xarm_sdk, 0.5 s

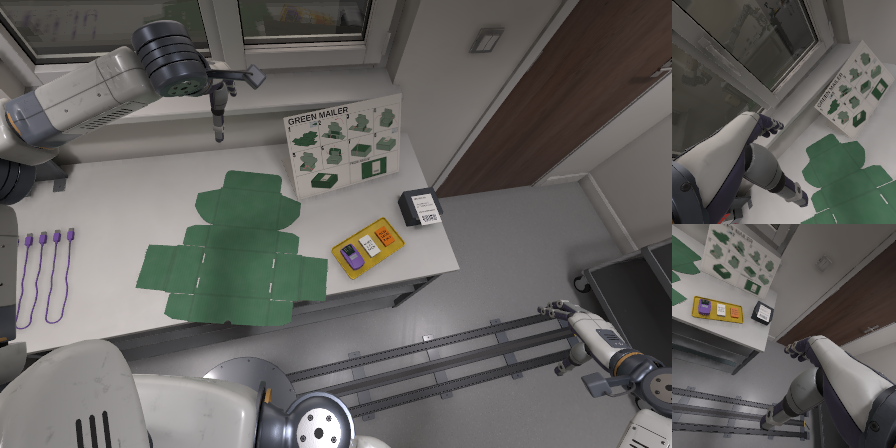R 229 -703 1148, 0 0 -100, 100 0 0, 96, tips 15 -12 123, 21 106 124, 4 106 125, -13 107 122, -28 104 102. L 604 -13 1284, 0 0 -100, -100 0 0, 96, tips 15 12 123, 21 -106 124, 4 -106 125, -13 -107 122, -28 -104 102. Base. Camera 132 -185 1793, 44 -9 -89, 3 -99 12
right.set_servo_cartesian([229.1, -703.2, 1147.7, -180.0, 0.0, 90.0])
right.set_gripper_position(850)
right.move_thumb(14.9, -12.0, 123.1)
right.move_index(21.1, 105.6, 124.2)
right.move_middle(3.9, 106.3, 125.3)
right.move_ring(-12.6, 106.7, 121.6)
right.move_little(-28.1, 104.4, 102.2)
left.set_servo_cartesian([604.2, -13.0, 1283.6, 179.9, 0.0, -90.0])
left.set_gripper_position(850)
left.move_thumb(15.1, 12.0, 123.1)
left.move_index(21.1, -105.7, 124.2)
left.move_middle(4.0, -106.2, 125.3)
left.move_ring(-12.5, -106.9, 121.5)
left.move_little(-28.1, -104.4, 102.2)
base.move(0.0, 0.0, 0.0)

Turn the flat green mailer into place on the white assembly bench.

right.set_servo_cartesian([264.6, -635.4, 1101.6, -178.0, 0.3, 91.1])
left.set_servo_cartesian([579.3, 32.8, 1211.3, 177.8, 0.2, -93.9])
base.move(0.0, 0.1, 0.0)
